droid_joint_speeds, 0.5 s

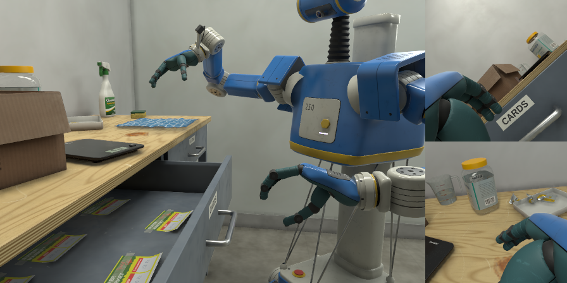R joints 44 83 -7 130 68 -86 120, 532 -251 327, 50 55 -67, 66 -74 -12, 96, tips 15 -12 123, 21 106 124, 4 106 125. L joints -14 69 1 113 -22 20 86, 524 316 93, 61 -45 -65, -52 39 -76, 53, tips 15 -13 125, 21 -81 125, 4 -81 125. Torso joints 427. Base. Camera 899 787 327, -44 -88 -18, -89 45 -1

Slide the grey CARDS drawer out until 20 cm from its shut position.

[0.00, 0.00, 0.00, 0.00, 0.00, 0.00, 0.00, 0.00, 0.000, 0.000, 0.000, 0.000, 0.000, 0.000, 0.000, 0.000, 0.000, -0.14, 0.01, 0.14, 0.03, 0.03, 0.05, -0.01, 0.45, 0.000, 0.000, 0.000, 0.000, 0.000, 0.000, 0.000, 0.000, 0.000, 0.000, 0.000, 0.000, 0.000]
